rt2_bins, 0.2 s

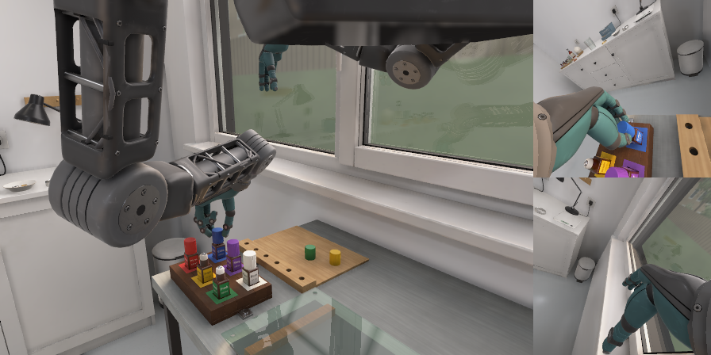R 672 -45 421, 0 0 -100, 100 1 0, 96, tips 15 -12 123, 21 106 124, 4 106 125, -13 107 122. L 429 159 99, -1 0 -100, -56 -83 0, 20, tips 15 -29 125, 24 -64 126, 6 -65 125, -10 -40 66. Camera -325 234 432, 93 -25 -27, -26 -96 -3

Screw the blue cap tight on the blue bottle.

0 128 128 128 128 128 128 0 128 128 128 128 128 128 128 128 128 128 128 128 128 128 127 128 128 50 251 132 100 111 126 142 122 127 141 121 128 128 126
